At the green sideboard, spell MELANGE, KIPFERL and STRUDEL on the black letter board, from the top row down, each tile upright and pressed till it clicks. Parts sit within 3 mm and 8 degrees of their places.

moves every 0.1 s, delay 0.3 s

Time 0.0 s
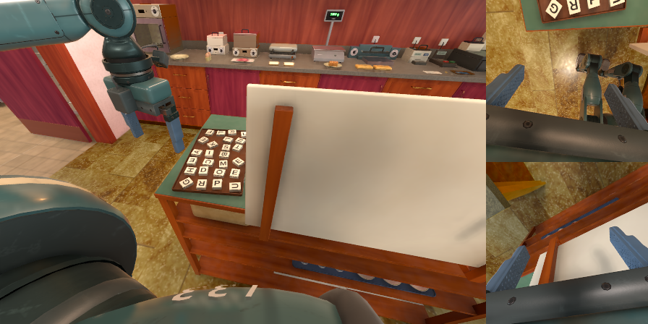C541 R615574272500600500412500547110e629531199 L455558331500600500589500454110e389511296 E527541

hold
E509499
E533496
E567492
E599488
E622485
E631484
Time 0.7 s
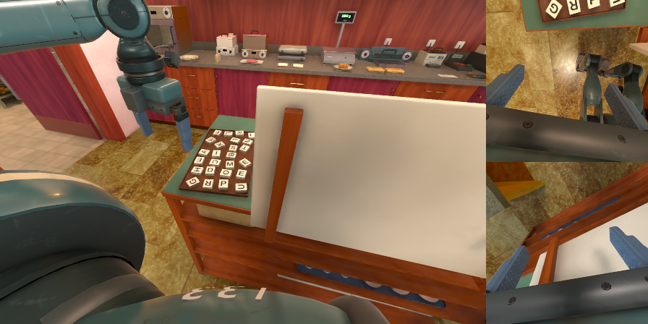C540 R618574264501600500415500553110e627531190 L463558333500600500585500447110e395511304 E531541

E624484
E601487
E567491
hold
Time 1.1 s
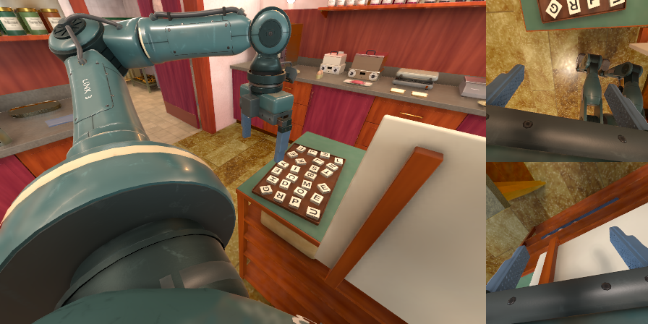C537 R620575201501600500452500588110e592532132 L519560338500600500548500412110e445512345 E561537

hold
hold
hold
hold
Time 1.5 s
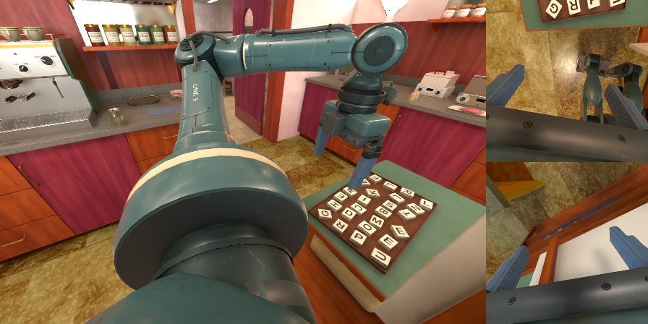C534 R607576167501600500480500598110e560533109 L549561327500600500521500402110e481513355 E578535

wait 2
B500501500
B498503498
B497506496
B496510495
B494513494
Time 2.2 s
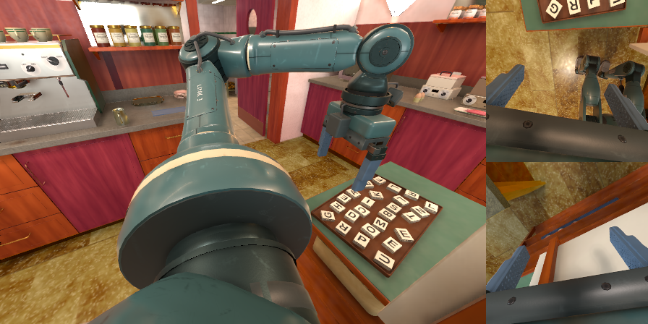C534 R606576166500600500480500598110e559533109 L550561327500600500520500402110e482513356 E578535

B493516492
B492518491
B491521490
B489523488
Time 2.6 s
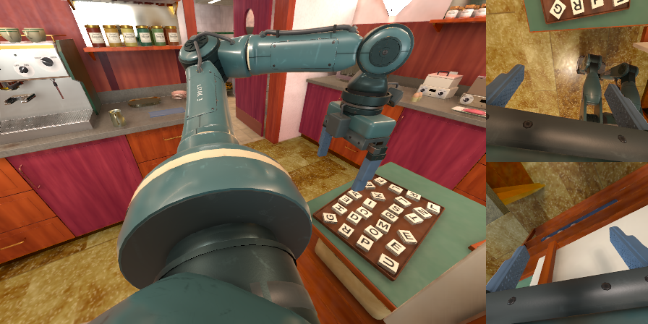C534 R606576166500600500480500598110e560533108 L550561327500600500520500402110e482513355 E578535

B488526487
B487528486
B487530485
B486532483
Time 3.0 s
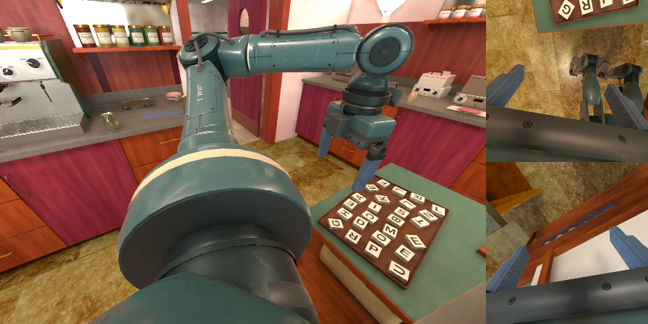C534 R606576166500600500480500598110e560533108 L550561327500600500520500402110e482513354 E578535

B485534482
B484536482
B484537482
B484537481
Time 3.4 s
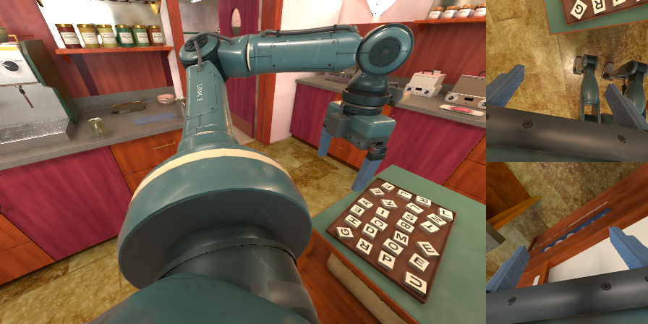C534 R606576166500600500480500598110e561533108 L550561327500600500520500402110e482513354 E578535

B483538480
B482539480
B482540480
B483540480
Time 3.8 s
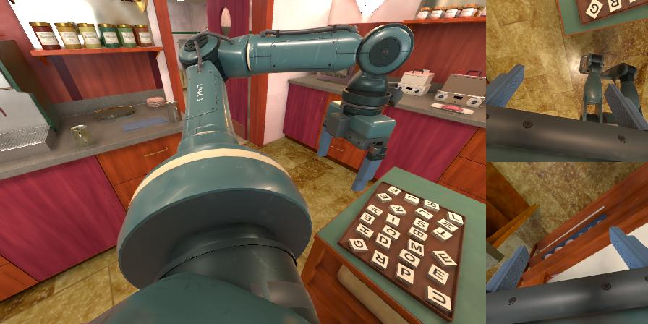C534 R606576166501600500480500598110e561533107 L550561327500600500520500402110e482513354 E578535

B483539480
B483539481
B483539481
B484538481
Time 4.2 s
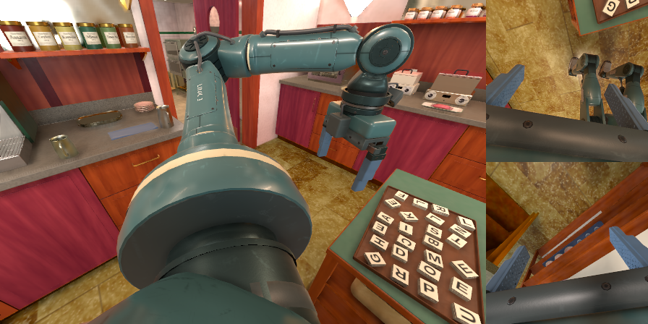C534 R606576166501600500480500598110e561533107 L550561327500600500520500402110e482513353 E578535

B484536481
B484535482
B485533483
B486532484
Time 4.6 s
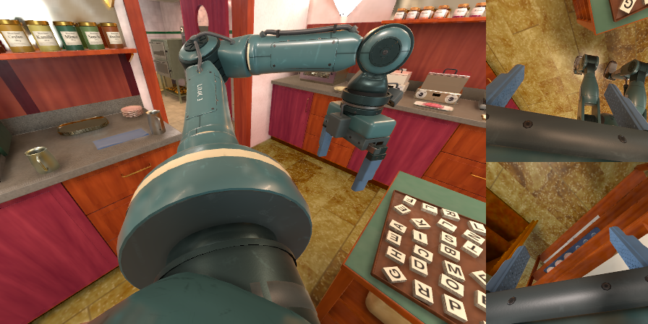C534 R606576166501600500480500598110e561533107 L550561327500600500520500402110e482513354 E578535

B487530485
B488528486
B488525487
B489523488
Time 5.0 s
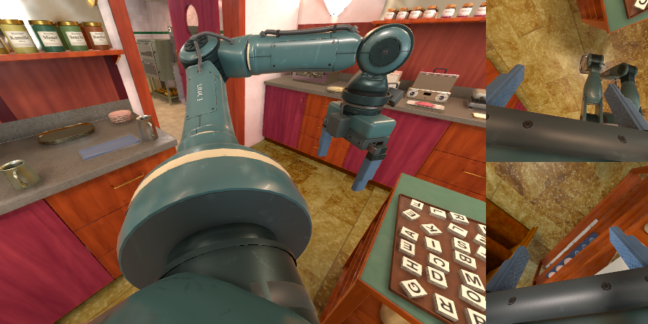C534 R606576166501600500480500598110e561533107 L550561327500600500520500402110e482513354 E578535

B491521490
B492518491
B493515492
B495512494
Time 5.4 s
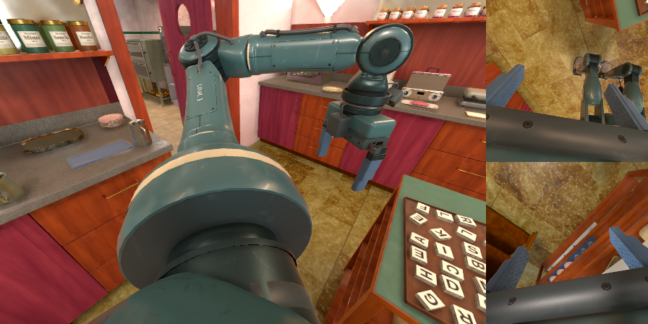C534 R606576166501600500480500598110e560533108 L550560327500600500520500402110e482513354 E578535

B496509496
B497506497
hold
B500501499
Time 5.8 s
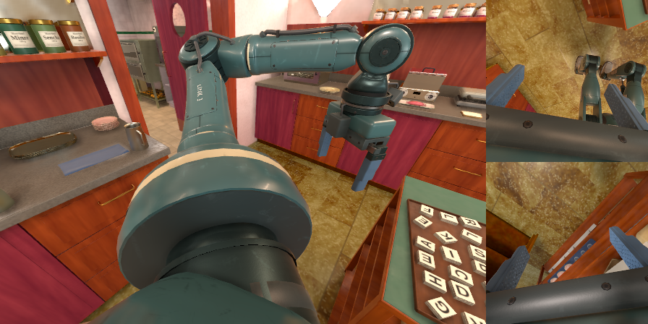C534 R606576166501600500480500598110e559533109 L550560327500600500520500402110e482513356 E578535

B500503498
B499506496
B499509494
B499512492
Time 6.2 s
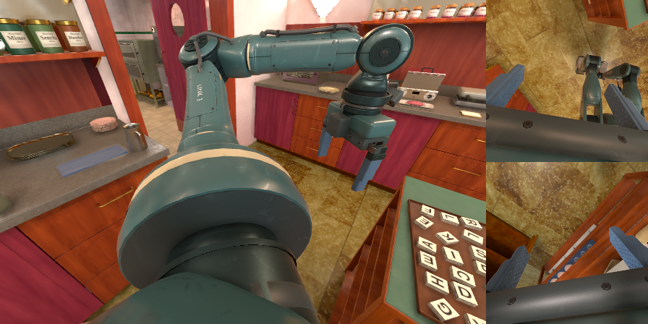C534 R606576166501600500480500598110e559533109 L550560327500600500520500402110e482513356 E578535

B499515491
B499518489
B499520487
B499522485
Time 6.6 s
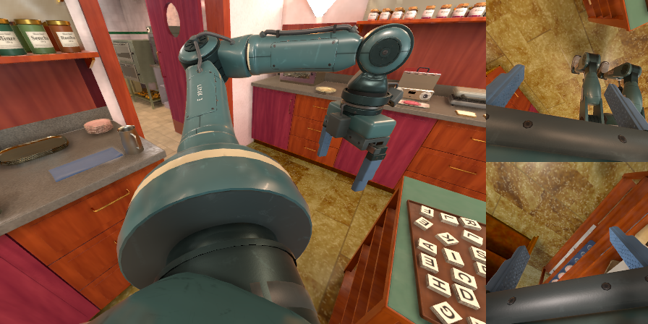C534 R606576166500600500480500598110e559533108 L550561327500600500520500402110e482513355 E578535

B498525484
B498528483
B498529482
B498531480
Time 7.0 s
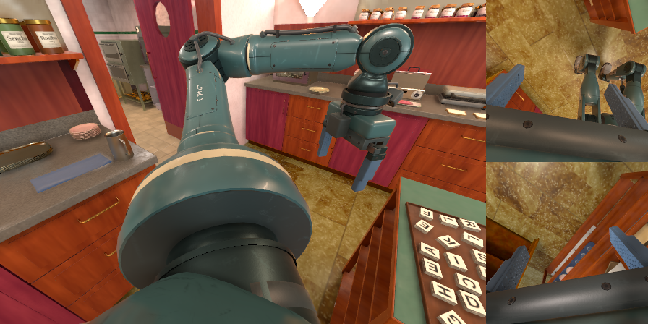C534 R606576166500600500480500598110e560533108 L550560327500600500520500402110e481513354 E578535

B498533479
B498534478
B498535477
B498537476
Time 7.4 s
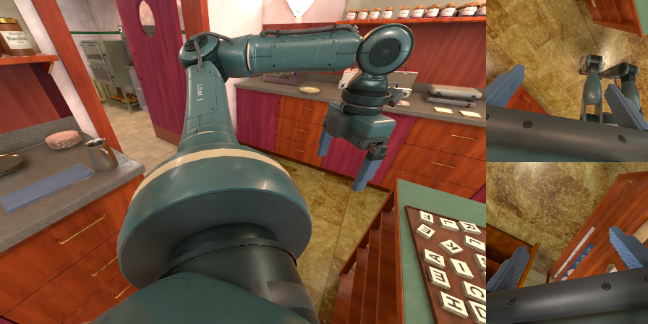C534 R606576166500600500480500598110e560533108 L550560327500600500520500402110e481513354 E578535

B498538475
B498539475
B498539475
B498539475
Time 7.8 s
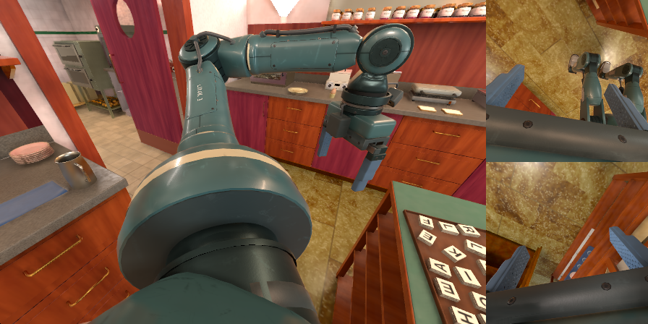C534 R606576166501600500480500598110e561533107 L550560327500600500520500402110e481513354 E578535

B498539475
B498539475
B498539475
B498538476
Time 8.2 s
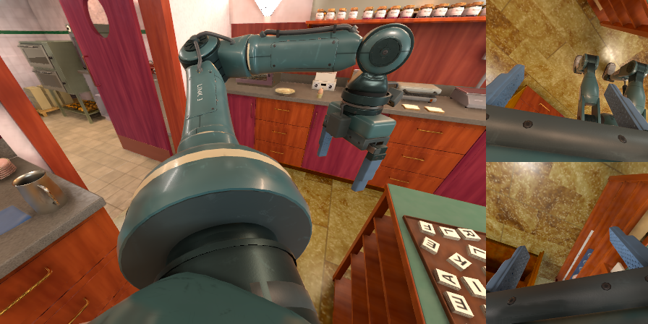C534 R606576166501600500480500598110e559533109 L550561327500600500520500402110e482513356 E578535

B498537476
B498536477
B498535478
B498533479
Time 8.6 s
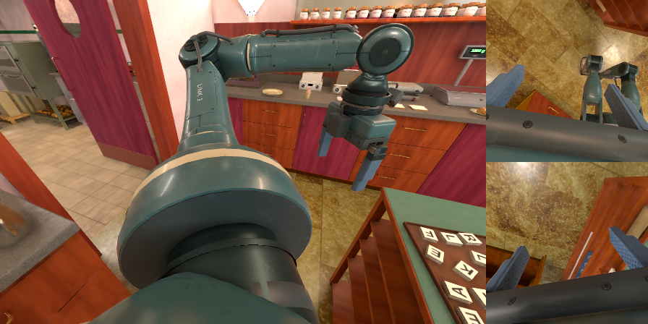C534 R606576166501600500480500598110e561533107 L550561327500600500520500402110e481513353 E578535

B498532479
B498530480
B498528482
B498526484
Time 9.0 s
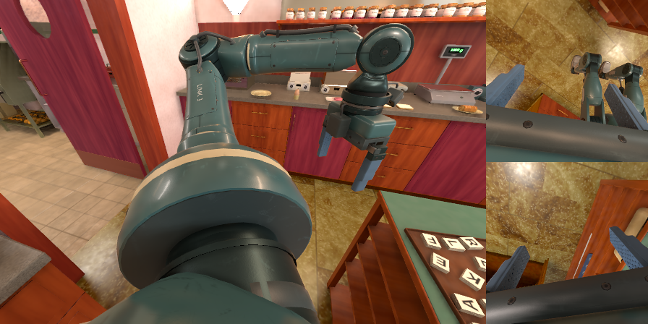C534 R606576166501600500480500598110e560533107 L550561327500600500520500402110e481513354 E578535

B498523485
B499521486
B499518488
B499515490
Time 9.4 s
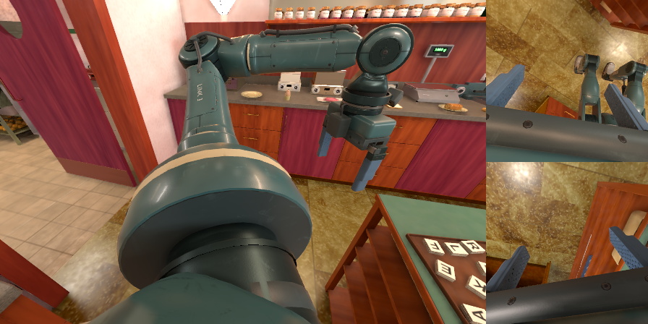C534 R606576166501600500480500598110e560533108 L550561327500600500520500402110e482513354 E578535

B499513492
B499510494
B499507496
B500504497
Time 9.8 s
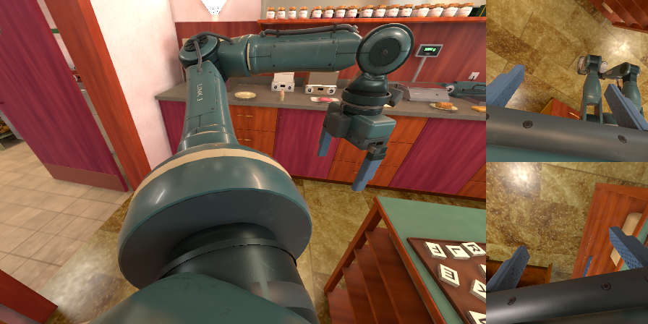C534 R606576166501600500480500598110e559533108 L550561327500600500520500402110e482513355 E578535

hold
B500501500
B500503500
B501505498
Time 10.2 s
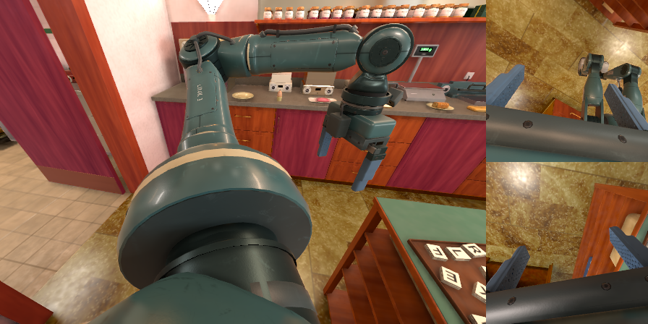C534 R606576166501600500480500598110e559533109 L550561327500600500520500402110e482513355 E578535

B502507497
B502509497
B502511497
B502513496
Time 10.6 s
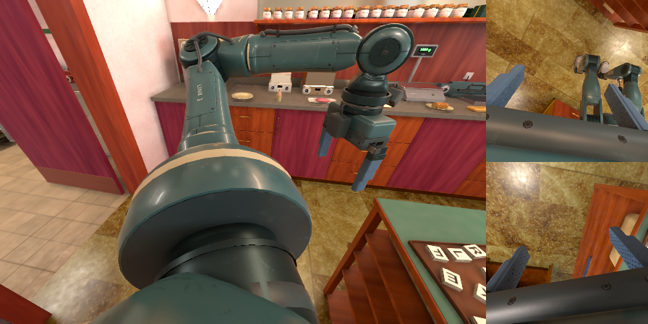C534 R606576166501600500480500598110e559533109 L550560327500600500520500402110e482513356 E578535

B503514496
B504516495
B504518494
B504520494
